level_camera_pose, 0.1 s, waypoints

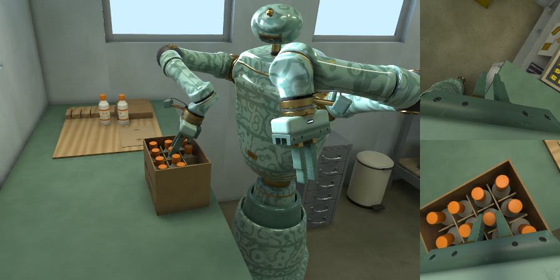R -103 479 916, -45 89 -4, -8 1 100, 25. L 203 323 536, 20 94 -29, -84 1 -54, 16. Base. Camera 617, 2 43 90, 100 -4 0
R474620479455589496492501600025 L551581384520594471416501446016 B500500500

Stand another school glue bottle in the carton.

R474620479454589497493500600029
